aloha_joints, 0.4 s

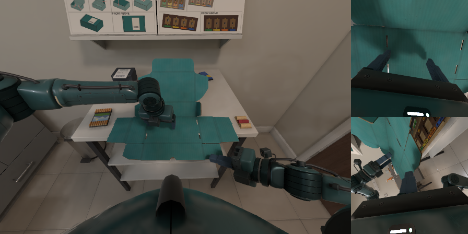R joints 21 83 -63 144 8 -14 137, 320 -135 29, 52 72 -46, -26 -38 -89, 0. L joints 90 27 -97 105 72 -76 71, 473 49 33, 29 -7 -95, -19 -98 1, 96. Torso joints 298. Base. Head -1 44. Camera 111 -2 429, 71 -2 -70, -2 -100 0
[1.567, 0.469, -1.700, 1.841, 1.249, -1.327, 1.238, 0.87, 0.372, 1.451, -1.100, 2.512, 0.135, -0.245, 2.391, 0.00, 0.298, 0.000, 0.000, 0.000, -0.024, 0.774]

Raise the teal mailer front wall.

[1.565, 0.465, -1.697, 1.828, 1.261, -1.336, 1.245, 0.87, 0.291, 1.437, -1.051, 2.517, -0.003, -0.259, 2.505, 0.00, 0.298, 0.000, 0.000, 0.000, -0.025, 0.774]
